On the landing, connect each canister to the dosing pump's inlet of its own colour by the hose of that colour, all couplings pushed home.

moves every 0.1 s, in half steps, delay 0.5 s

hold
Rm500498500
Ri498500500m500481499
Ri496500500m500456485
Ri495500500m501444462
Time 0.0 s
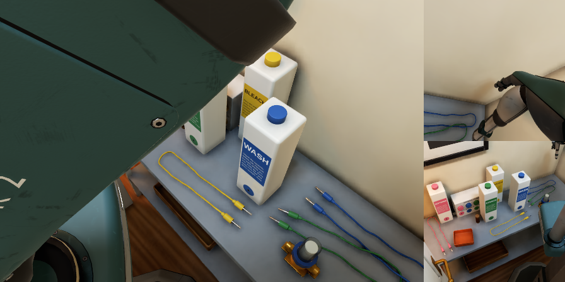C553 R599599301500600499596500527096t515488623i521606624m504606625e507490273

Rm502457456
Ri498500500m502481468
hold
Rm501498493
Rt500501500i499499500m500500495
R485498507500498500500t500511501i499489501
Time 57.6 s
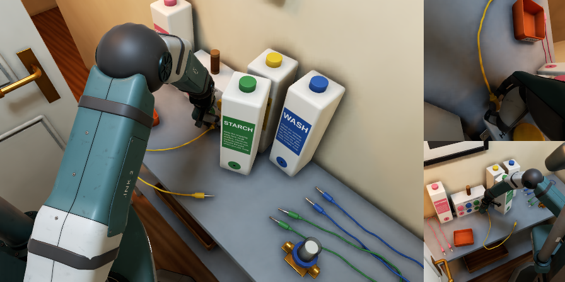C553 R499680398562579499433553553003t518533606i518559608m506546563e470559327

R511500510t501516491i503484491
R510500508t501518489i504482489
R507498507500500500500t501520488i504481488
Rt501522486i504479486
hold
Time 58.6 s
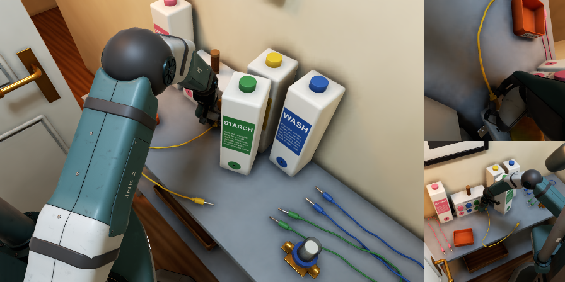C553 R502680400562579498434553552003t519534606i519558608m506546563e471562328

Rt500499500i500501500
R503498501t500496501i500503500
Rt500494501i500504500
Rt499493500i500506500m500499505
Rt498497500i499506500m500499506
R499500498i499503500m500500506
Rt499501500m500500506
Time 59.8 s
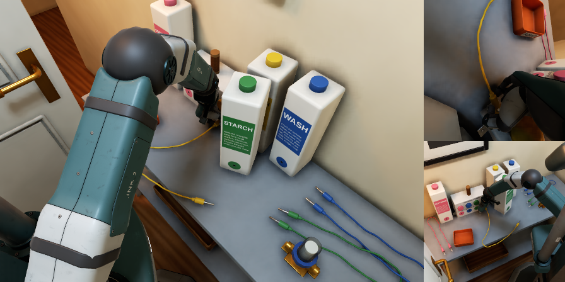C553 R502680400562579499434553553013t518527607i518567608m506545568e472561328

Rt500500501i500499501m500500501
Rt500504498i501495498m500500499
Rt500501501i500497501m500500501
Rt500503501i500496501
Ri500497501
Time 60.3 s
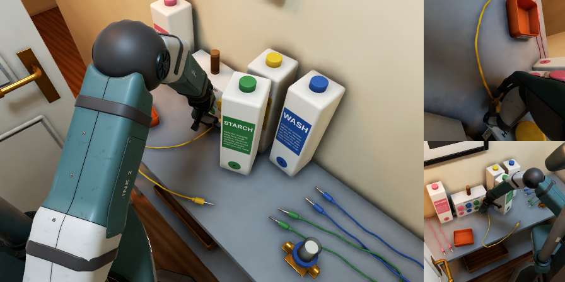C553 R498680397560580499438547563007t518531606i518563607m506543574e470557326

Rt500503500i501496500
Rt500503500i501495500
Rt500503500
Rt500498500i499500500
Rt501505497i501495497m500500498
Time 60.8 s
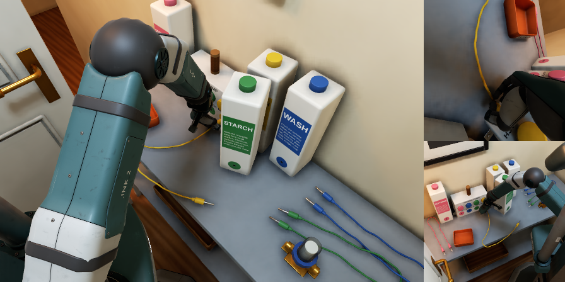C553 R497680396560580498439547564001t518534606i518558607m507543574e470557326

R500500500t501510494i502490494m500500497
Rt502514492i503487492m500500497
Ri502488492m500500497
R502500503i501488493m500500497
R507498507t500508496i501492496m500500497
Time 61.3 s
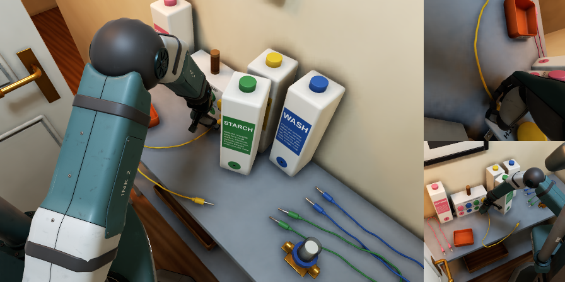C553 R497680396560580498439547564000t518536607i519555608m507543574e469557326

R511498510i501493496m500500497
R512500511t500510495i500491495m500500497
R511500514t500511494i499490494m500500497
R513498516t500513493i500488493m500500497
R514498515t500514492i501487492m500500497
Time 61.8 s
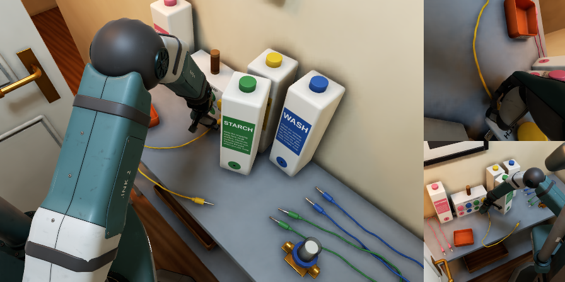C553 R497680396560580498439547564000t518538605i519552607m507544570e470557326

R515496516502500499500m500501498
R514496517t501515491i503486491
R513496516
Rt501516491
hold
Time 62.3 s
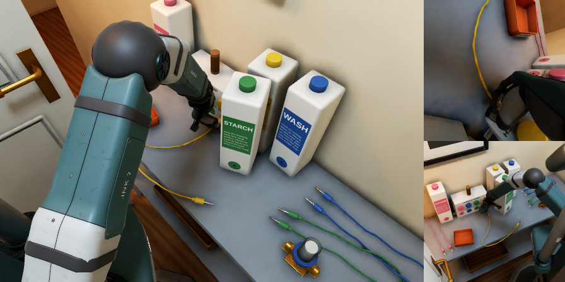C553 R499680397560580498439547564000t519539605i520552607m507544565e470558326

hold
R513494516
R516496518
R519496521
R520494523
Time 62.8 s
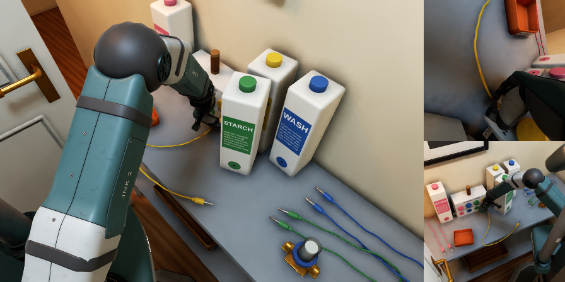C553 R499681398560580498439547564000t519539605i519552607m507545563e471559326

hold
R516494521
R505492511
R494492499501500502500t501515492
R493494497t500508495i502492495m500500502
R493496500t499496500i499505499m500499507
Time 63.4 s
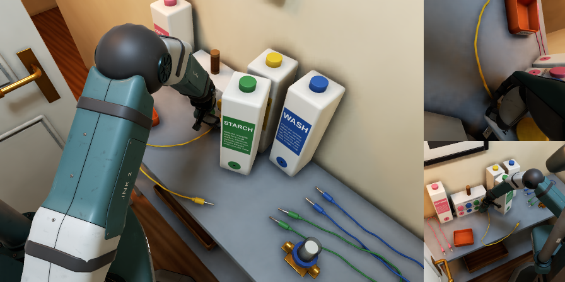C553 R500681398560580498439548563000t519539604i519552606m507545563e471559327

R496496500t498488502i498515501m500499506
R497496499500500500500t498486501i498516501m500499508
Rt499487501i498513501
R497500502t500494500i500505500m499500504
Rt500498500i500501500
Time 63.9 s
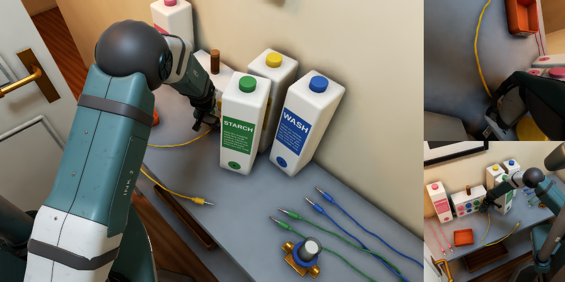C553 R500680398560580499439547564000t519540605i519553607m507544564e471558326

R500500500i500499500
hold
hold
R490480492500498500500t498489503i498512503
R480462480t498485511i498520515
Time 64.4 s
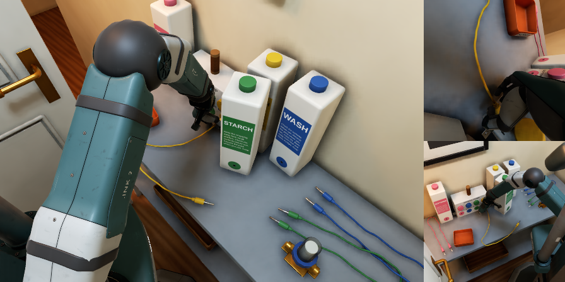C553 R499680398560580499439547563016t517525606i517570608m506543573e470558326

R468454454504496500500t499482516i499516515
R463460428506498498500
R464480404508498497500i500502503
R471500388509500499500
R487506384509504499500t500499501
R507500393508508497500
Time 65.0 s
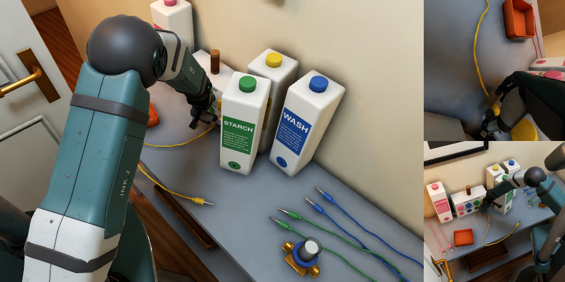C553 R497676396560580499438547563029t516517610i515579614m506543574e469554324

R525508424506510498500
R536518463505510497500
R535526499
R524524515
R511512514
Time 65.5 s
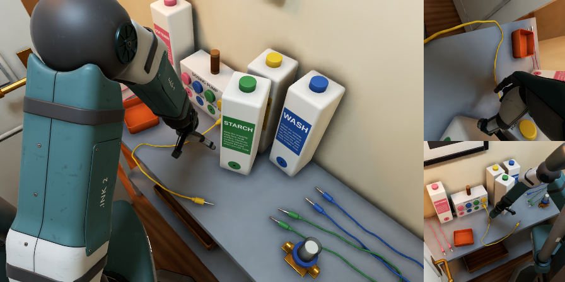C553 R489672372562578506439543566046t516505623i515589624m506543574e465539311

R503504505
hold
hold
R505498508
R506498517
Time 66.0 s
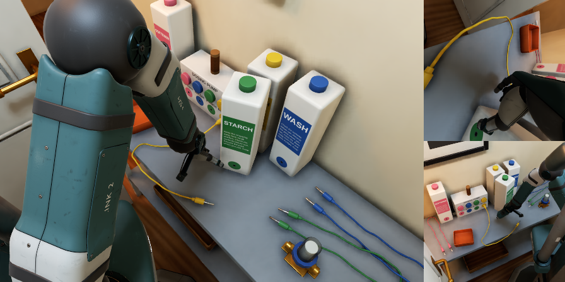C553 R495675363564577505444542571047t515504624i515589624m506543574e469540311

R504500528
R502502537500498500500
R501500538t498500500
R500498540500496500500t495504500
R499502539t491506500
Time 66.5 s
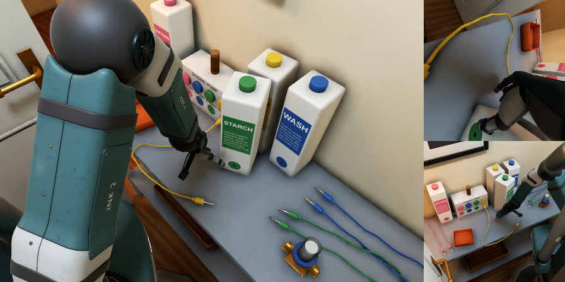C553 R496676365564577505444542571047t515504624i515589624m506543574e469541311

R497502533t487508499
R496502524t483509499
R495504518t482508499
Rt481507499
Rt480507499
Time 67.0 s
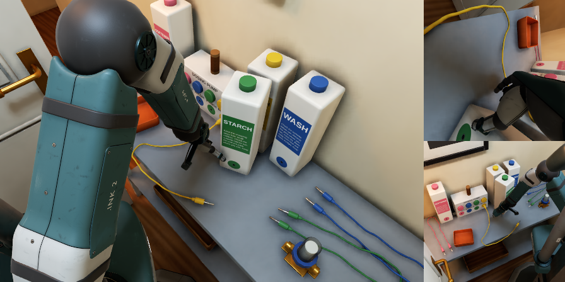C553 R497676372563577505443542571052t526499623i515589624m506543574e469543314

hold
Rt484504499
Rt488502500
Rt488501500
Rt489500500
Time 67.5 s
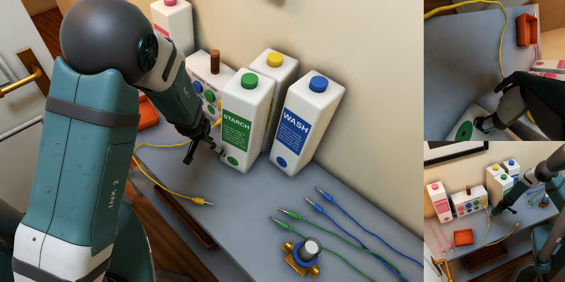C553 R498676374563577505443542571047t523504623i515589624m506543574e470544315

R493498507t493502497i500495493
R484492498502496499500t497507490i501488484
R476484482t497510484i501489485
R476476459503498501500t500510486i502491490
R489476438507506500500t501508492i501498497
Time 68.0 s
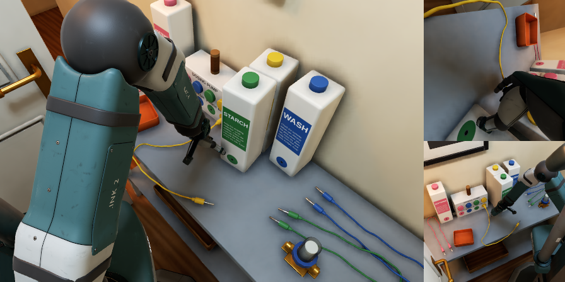C553 R498676375563577505443542571045t519506623i515589624m506543574e470544315

R523490425513520501500t500502497i500497499
R558504420517532501500t500501499i500499500
R580510417520540501500t500505499i500494499m501500499
R590508414522544500500t500501500i500499500m501500500
R591506413522546500500t501507499i501493498m500500498
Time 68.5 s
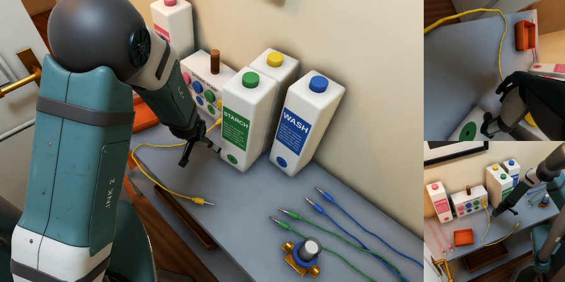C553 R494673371563577507442541571029t516516609i516576608m506543574e468540311

R588506415521546499500t501499500i500502500m500500501
R585506421521544499500t500499500
R580502429518540498500i499504501
R572498435517536496500
R564496440515532497500
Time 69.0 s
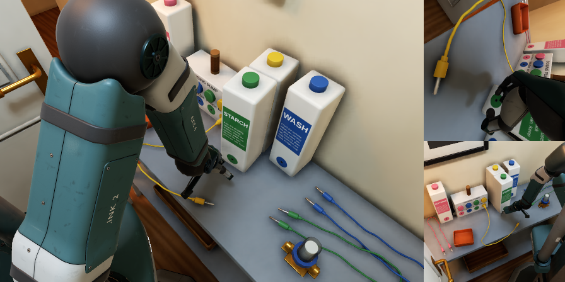C553 R508673350564577501465527590020t516521606i517571607m506543574e476538304

R555496448512528497500
R547500455511522495500
R535510466509516496500
R525518477505512497500
R515522486
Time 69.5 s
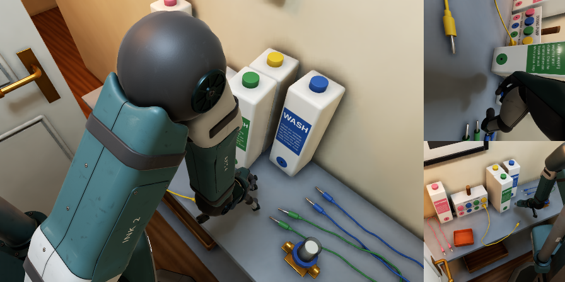C553 R528674331563577492501510599022t516521606i517573607m506543574e489541298

R507518493
R502510499500502500500
hold
R500500500500500500500
hold
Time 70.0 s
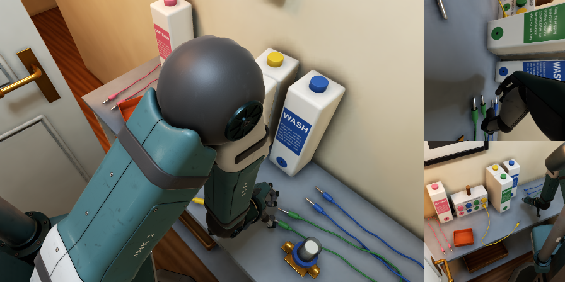C553 R538675321563577487520500598022t516521606i517573607m506543574e498544295

hold
R500510500t501505500i501495500
R502522499
R503530501
R501532502i500497500
R500528500t500501500
